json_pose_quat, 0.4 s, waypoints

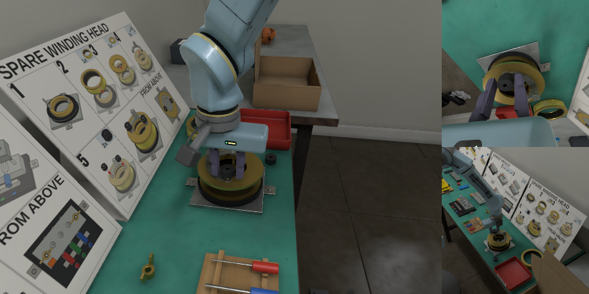R 439 -272 856, -1 0 -100, 100 -7 -1, 31. Camera 370 122 1171, 13 -82 -56, -99 -16 -1
{"arm": {"position": [0.439, -0.272, 0.856], "rotation": [0.004, -0.732, -0.681, 0.001], "gripper": 0.031}}

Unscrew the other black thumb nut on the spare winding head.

{"arm": {"position": [0.432, -0.284, 0.856], "rotation": [0.004, -0.956, -0.295, -0.001]}}
